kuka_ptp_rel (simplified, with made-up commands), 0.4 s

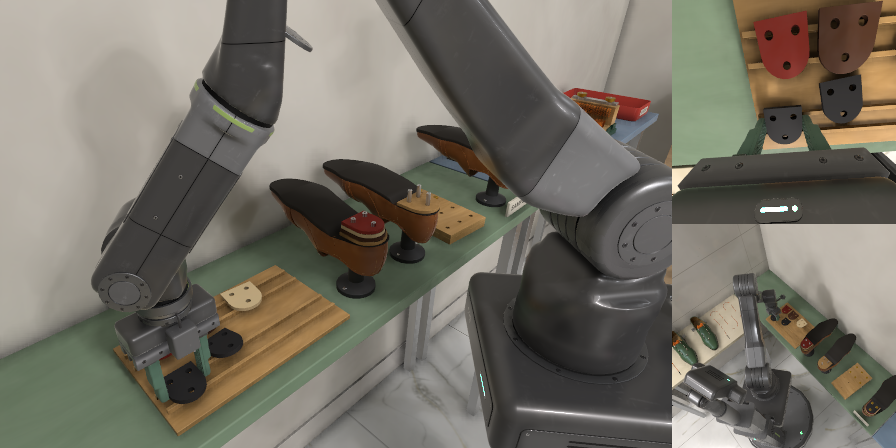R joints -14 56 88 0 36 53, 563 62 29, 0 0 -100, -63 -78 0, 51. Torso joints 508. Camera 305 464 519, 10 -86 -50, -99 -12 0

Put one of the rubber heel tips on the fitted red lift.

PTP_REL {A1 0.04, A2 -1.09, A3 0.09, A4 -0.01, A5 1.03, A6 -0.05}
GRIP(40.3)
